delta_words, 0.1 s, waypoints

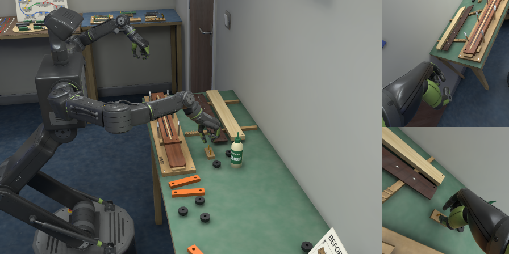R 71 856 1435, 0 100 -1, 98 0 20, 6, tips 15 31 124, 16 62 126, 6 44 75, -10 40 66, -22 40 59. L -267 755 2108, 0 100 0, -92 0 39, 7, tips 17 -31 106, 18 -62 108, 6 -44 74, -10 -40 66, -22 -39 60. Base. Camera 916, 0 48 87, 100 0 0

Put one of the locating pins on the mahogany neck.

R near 1 tipaway 0 open 1t500500500i500500500m500500499r500500500l500500500 L left 1 down 8 away 5 tipaway 0 open 1t500500500i501500500m500500499r500500500l500500499 B500501500
